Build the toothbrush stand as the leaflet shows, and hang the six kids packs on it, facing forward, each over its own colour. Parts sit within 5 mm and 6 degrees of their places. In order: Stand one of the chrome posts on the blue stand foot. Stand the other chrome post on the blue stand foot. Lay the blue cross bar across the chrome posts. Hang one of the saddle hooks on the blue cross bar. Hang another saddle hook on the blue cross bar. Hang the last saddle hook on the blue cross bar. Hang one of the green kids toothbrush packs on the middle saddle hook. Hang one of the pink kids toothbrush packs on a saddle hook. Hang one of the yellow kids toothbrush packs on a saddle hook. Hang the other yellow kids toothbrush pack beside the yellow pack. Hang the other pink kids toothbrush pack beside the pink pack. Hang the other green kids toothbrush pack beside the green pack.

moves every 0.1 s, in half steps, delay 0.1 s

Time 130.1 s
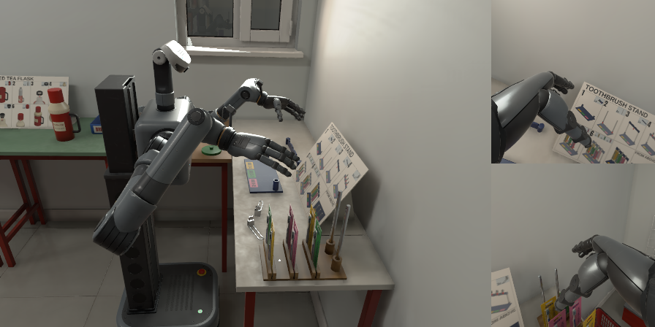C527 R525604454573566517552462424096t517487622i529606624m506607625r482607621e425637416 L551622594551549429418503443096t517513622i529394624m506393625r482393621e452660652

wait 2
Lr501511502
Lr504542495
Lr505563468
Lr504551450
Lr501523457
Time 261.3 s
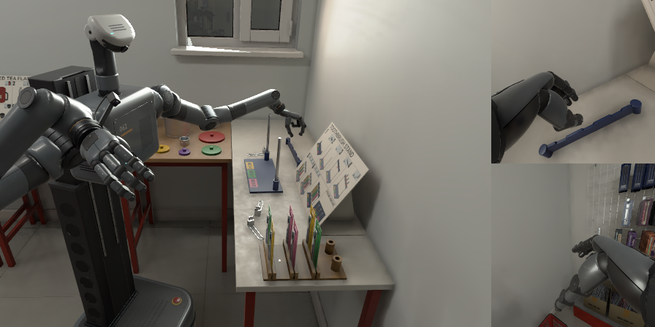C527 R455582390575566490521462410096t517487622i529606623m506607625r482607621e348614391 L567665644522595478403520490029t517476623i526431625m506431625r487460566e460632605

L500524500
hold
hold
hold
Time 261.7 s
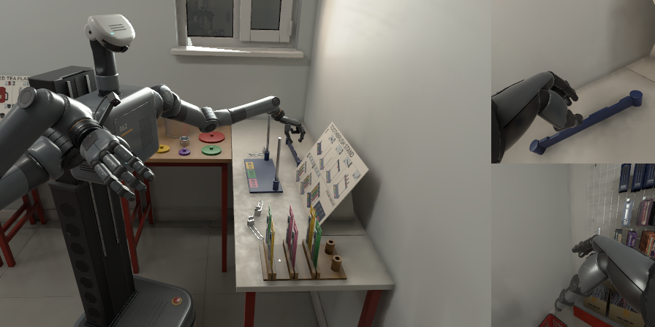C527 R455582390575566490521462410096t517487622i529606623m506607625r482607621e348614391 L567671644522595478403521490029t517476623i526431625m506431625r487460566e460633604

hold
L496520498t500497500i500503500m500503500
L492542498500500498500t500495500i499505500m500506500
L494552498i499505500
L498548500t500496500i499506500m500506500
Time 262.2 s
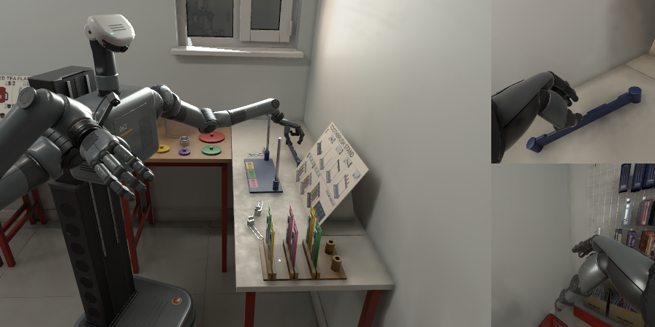C527 R455582390575566490521462410096t517487622i529606623m506607625r482607621e348614391 L567675643523595478403521490024t517473623i525433625m506433625r487460566e459635604

L500538500t500496500i499506500m500506500
L500530498t500496500i499506500m500506500
L498516498t500496500i499506500m500506500
Lt500496500i499506499m500506499
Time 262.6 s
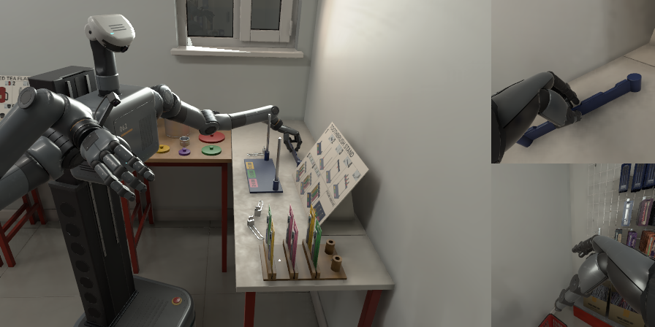C527 R455582390575566490521462410096t517487622i529606623m506607625r482607621e348614391 L566684643523595478403521490011t517468623i525440625m506441625r487460566e460635602

Lt500496500i499506499m500506499
L500500500t500496500i500501500
Lt501487496i499506498m500506497r500500499
Lt503473488i499514494m500512493r500500497
Lt505463480i498520490m500517489
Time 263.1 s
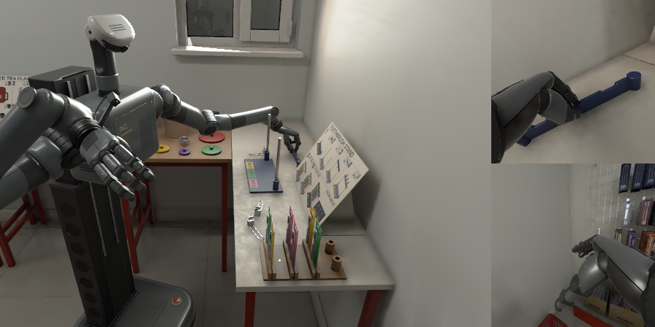C527 R455582390575566490521462410096t517487622i529606623m506607625r482607621e348614391 L566685643523595478403521490002t517465624i524445625m506446625r487460566e460636602

Lt505465481r500500497
L500494500t506465481i498521490m500519489r500500497
L500468500r500500497
L502436500r500500497
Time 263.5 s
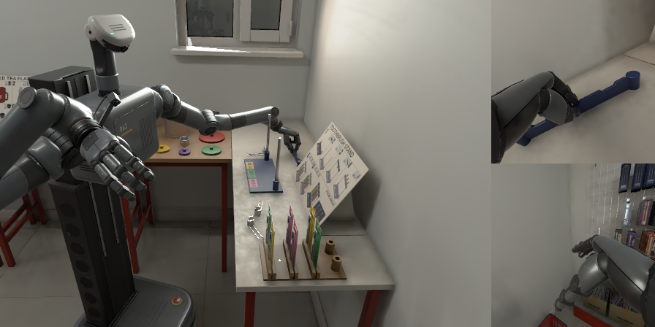C527 R455582390575566490521462410096t517487622i529606623m506607625r482607621e348614391 L566685643523595478403521490000t516462623i524446625m506447624r487460562e460636602

L500406500
L498390500r500499497
L498388498
L496388496
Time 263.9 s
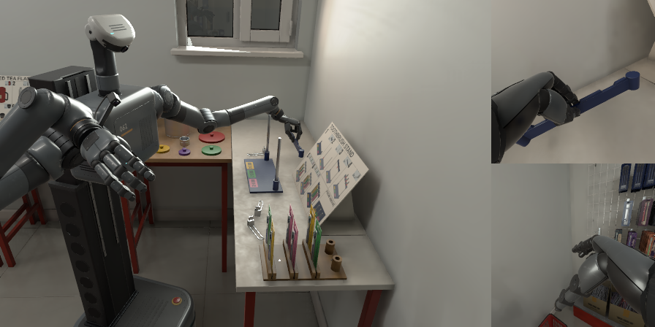C527 R455582390575566490521462410096t517487622i529606623m506607625r482607621e348614391 L566667643523595479403521490000t516462623i524446625m506447625r487459559e458634605

L488390488r500499499
L477396477
L461414461498502502500
L448428444
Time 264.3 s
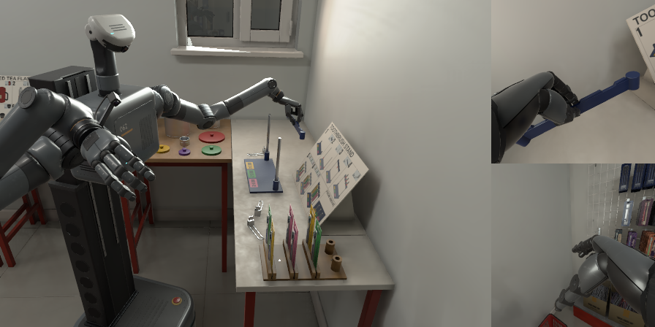C527 R455582390575566490521462410096t517487622i529606623m506607625r482607621e348614391 L564644641523595479403521490000t516462623i524446625m506447625r487458557e455631609

L440440434500502502500
L439446428
L445450420498502502500
L451454412498504502500
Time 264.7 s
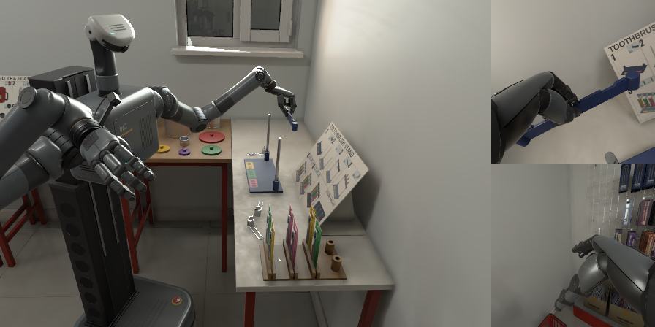C527 R455582390575566490521462410096t517487622i529606623m506607625r482607621e348614391 L551629627523595479403521491000t516462623i524446625m506447625r487458557e447637610

L459460408
L466462403498502502500
L468464401
L468466405
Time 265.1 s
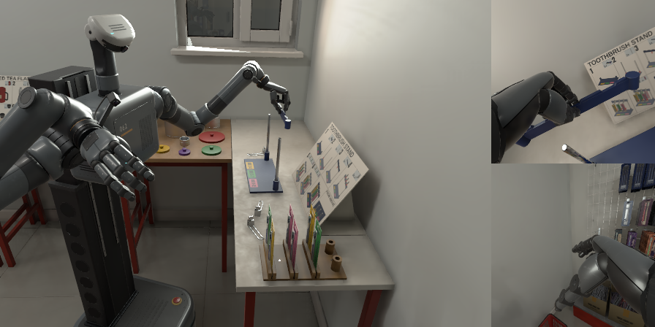C527 R455582390575566490521462410096t517487622i529606623m506607625r482607621e348614391 L542620607522595478402520492000t516462623i524446625m506447625r487458557e443641609

L471478421500502502500
L478494437
L487514461
L495526482
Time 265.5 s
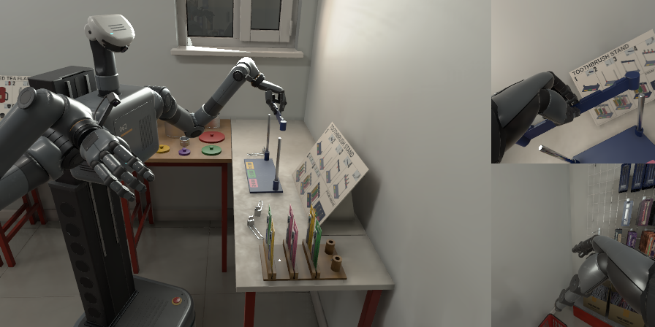C527 R455582390575566490521462410096t517487622i529606623m506607625r482607621e348614391 L535615590521595478402520492000t516462623i524446625m506447625r487458557e443642607

L496520494
hold
hold
hold
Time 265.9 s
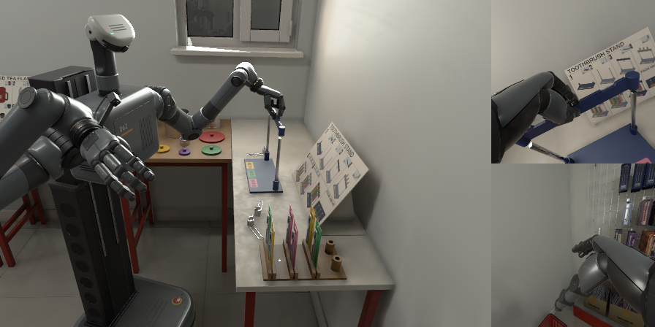C527 R455582390575566490521462410096t517487622i529606623m506607625r482607621e348614391 L534619587520595477402519493000t516462623i524446625m506447625r487458557e441644606

L500500500
L496504502498500502500
L494508502
L496508502498500500500
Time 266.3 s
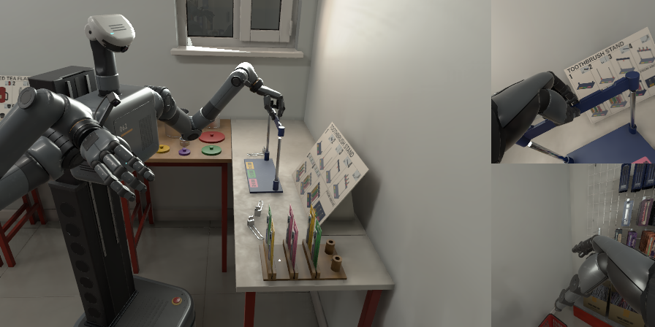C527 R455582390575566490521462410096t517487622i529606623m506607625r482607621e348614391 L534620588520595476402518492000t516462623i524446625m506447625r487458557e441645606

L498508502
L498508500
L500510500
L500510500
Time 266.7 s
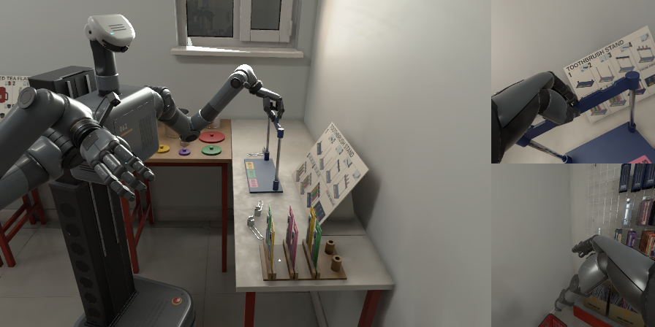C527 R455582390575566490521462410096t517487622i529606623m506607625r482607621e348614391 L534622588520595476402519492000t516462623i524446625m506447625r487458557e439646605

L498510500
L498510500
L500510500
L500510498
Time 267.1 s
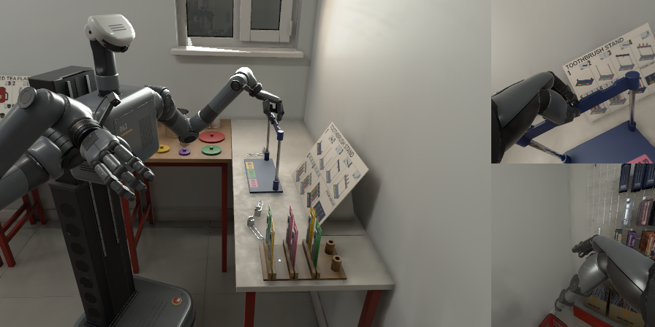C527 R455582390575566490521462410096t517487622i529606623m506607625r482607621e348614391 L534625588520595476402519492000t516462623i524446625m506447625r487458557e437647605

L500510498
L500510500
L498510502
L498508500
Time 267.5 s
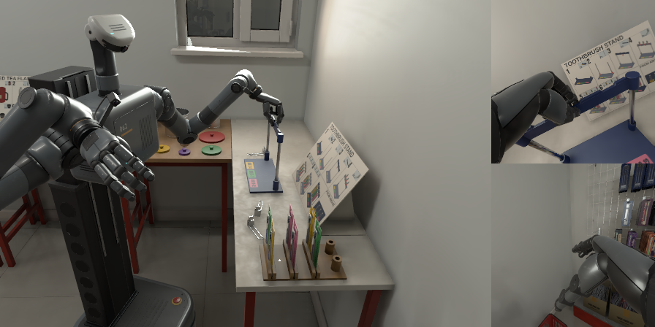C527 R455582390575566490521462410096t517487622i529606623m506607625r482607621e348614391 L534627588520595476402519492000t516462623i524446625m506447625r487458557e436648604

L500508500
L500510500
L500510500
L498508500
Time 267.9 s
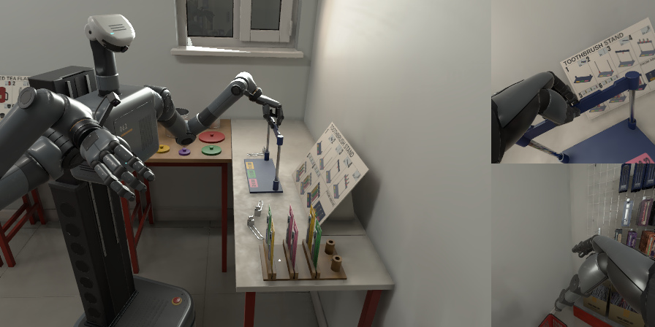C527 R455582390575566490521462410096t517487622i529606623m506607625r482607621e348614391 L534630588520595476402519492000t516462623i524446625m506447625r487458557e435649604

L498506500
hold
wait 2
Lt503481493i499511496m500510495
Lt500501500i500501500m500501500
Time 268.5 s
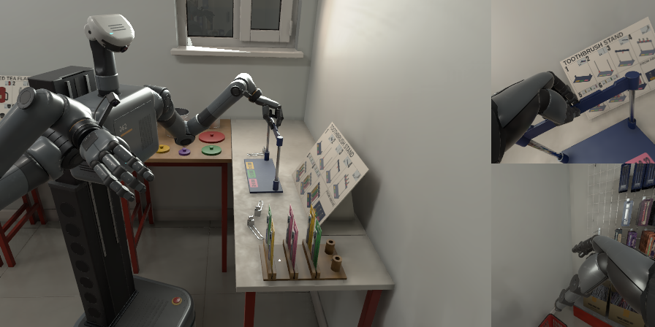C527 R455582390575566490521462410096t517487622i529606623m506607625r482607621e348614391 L534630588520595476402519492000t516462623i524446625m506447625r487458557e434650603

Li500499500m500499500
Lt500501500i500498500m500498500
Lt500501499i500498499m500498499
Lt500502500i500498500m500498500
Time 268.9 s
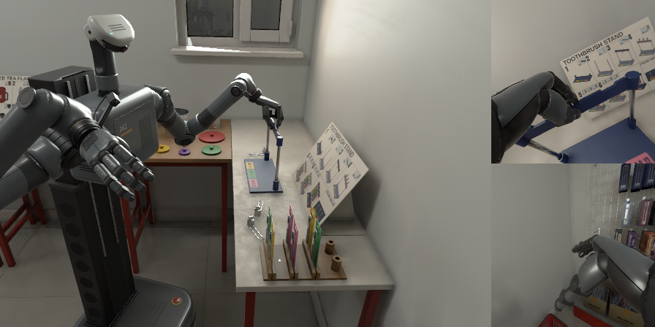C527 R455582390575566490521462410096t517487622i529606623m506607625r482607621e348614391 L534630588520595476402519492004t517465623i524444625m506445625r487458557e434650603

Lt500508500i501491500m500490500r500501504
Lt500509500i501490500m500489500r500501505
Lt500506501m500492500r500501505
Lt500502500i500497500r500501505
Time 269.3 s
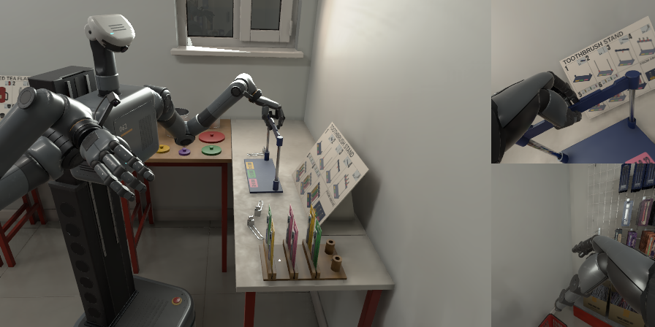C527 R455582390575566490521462410096t517487622i529606623m506607625r482607621e348614391 L534631588520595476402519492018t517471623i525436625m506437625r487459560e434650603

L500494500t500501500i500498500m500498500r500501505
L500468500t500503500i500496500m500496500
L500444502m500496500
L499440516504498500500
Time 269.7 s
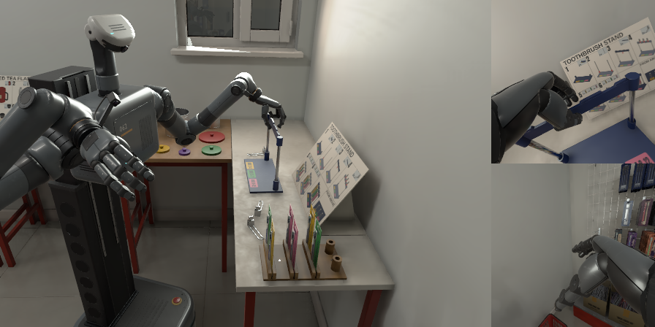C527 R455582390575566490521462410096t517487622i529606623m506607625r482607621e348614391 L534628588520595476402519492026t516474623i525432625m506432625r487460566e435649604

L497454534508492500500
L496474562514486499500
L495490586518482497500
L492496600520480499500
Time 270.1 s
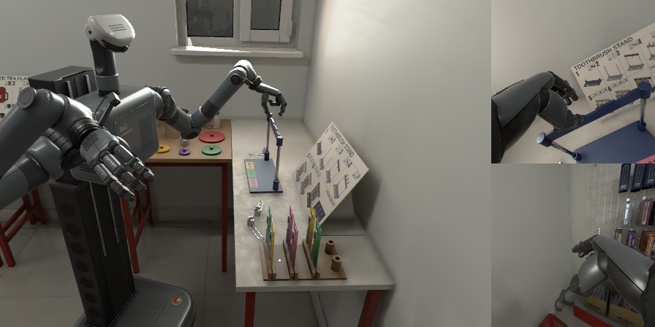C527 R455582390575566490521462410096t517487622i529606623m506607625r482607621e348614391 L533618596521596483403519488031t516476624i526430625m506429625r487460566e439643608

L492498606520482503500
L496500608516484509500
L496498608511486514500
L496498600505492520500
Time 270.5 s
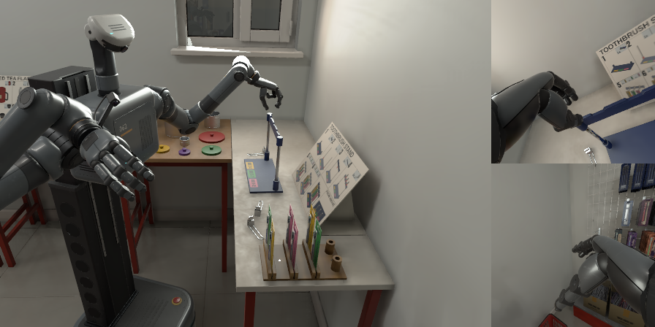C527 R455582390575566490521462410096t517487622i529606623m506607625r482607621e348614391 L532618619520598499405519478031t516476624i526430625m506429625r487460566e436639613

L497500588499496524500
L499516568497498520500
L500538546499498514500
L499568526500498510500
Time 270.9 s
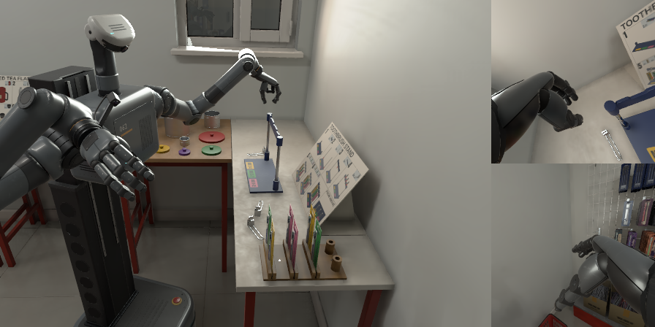C527 R455582390575566490521462410096t517487622i529606623m506607625r482607621e348614391 L531619638504600500404504474031t516476624i526430625m506429625r487460566e439630617

L499588514
L500598506500500502500e466538487
L500600502
L498602500
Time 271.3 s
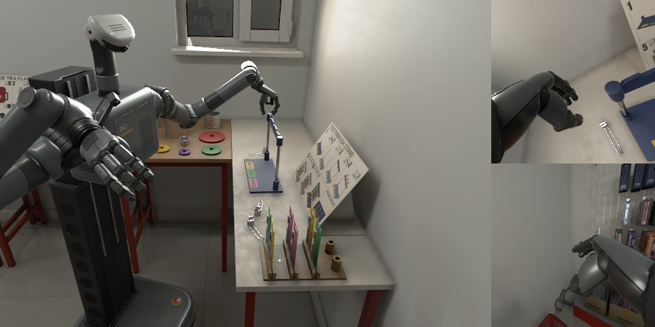C527 R455582390575566490521462410096t517487622i529606623m506607625r482607621e348614391 L530637642499600499404499473031t516476624i526429625m506429625r487460566e435635616

L500600498
L500596500
L500592500
L498572500
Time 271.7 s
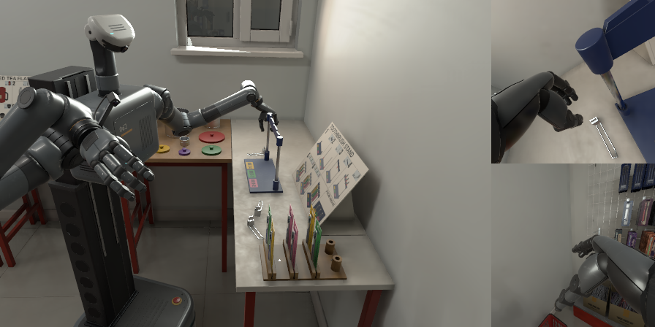C527 R455582390575566490521462410096t517487622i529606623m506607625r482607621e348614391 L530659642499600500404499473031t516476624i526429625m506429625r487460566e429643611

L498546500
L500522498
L500508498
L500500500
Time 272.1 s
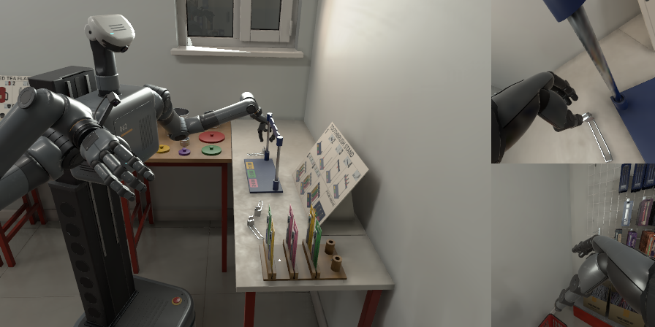C527 R455582390575566490521462410096t517487622i529606623m506607625r482607621e348614391 L530670642499600499404499473031t516476624i526429625m506429625r487460566e427647609

hold
L500502502t500496500i500503500m500503500
L496522506t500494500i500505500m500505500
L492544508502500498500i500505500m500505500
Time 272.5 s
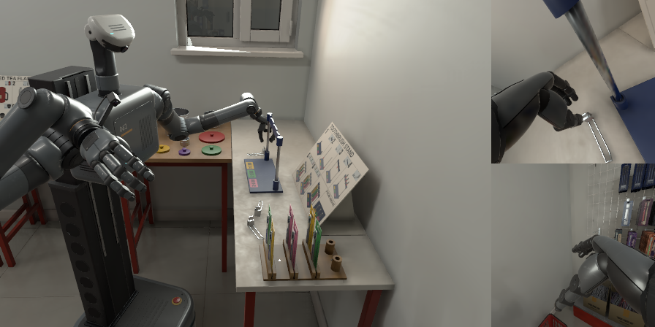C527 R455582390575566490521462410096t517487622i529606623m506607625r482607621e348614391 L530671642500600500404499473027t516475624i526431625m506431625r487460566e427647608

L492554506t500495500i500505500m500505500
L496552500t500496500i500505500m500505500
L500544500t500496500i500505500m500505500
L500534500t500496500i499505500m500506500
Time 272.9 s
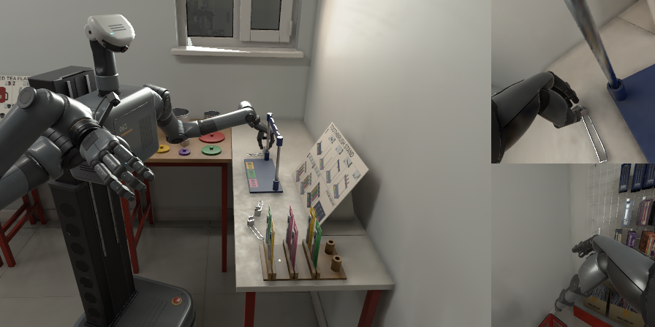C527 R455582390575566490521462410096t517487622i529606623m506607625r482607621e348614391 L529682643500600500404500473015t516469624i525437625m506437625r487460566e424649606

L502516500t500496500i499505500m500506500
L500506500t501500500m500503500
Lt502485495i499507497m500506496r500500499
Lt504471487i499513494m500512493r500500497
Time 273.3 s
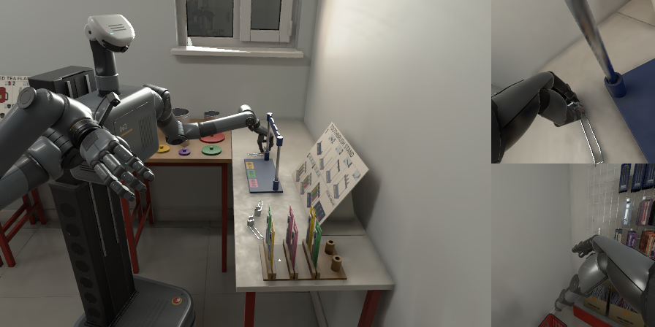C527 R455582390575566490521462410096t517487622i529606623m506607625r482607621e348614391 L529685643500600501404500473010t517468624i525441625m506442625r487460566e424650605

Lt505461480i499518491m500516490
Lt506466482i498520491m500512493r500500497
Lt505475488i499517493m500508496
Lt502492497i499506498m500503499r500500501
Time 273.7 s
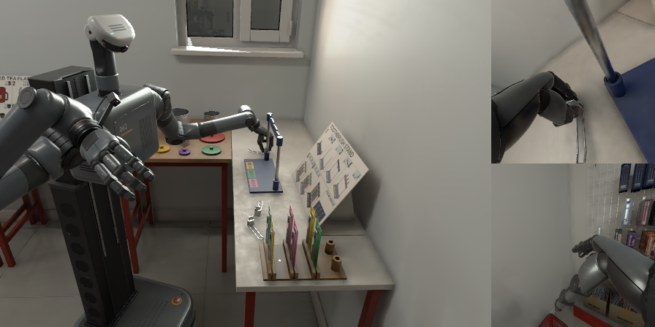C527 R455582390575566490521462410096t517487622i529606623m506607625r482607621e348614391 L529686643500600500404500473001t515461622i525440625m506447622r487460563e424650605

Lt500501500i500499500m500499500
Lt500502500m500499500
Lt500502500i500499500m500498500
Lt500502500i500498500m500497500
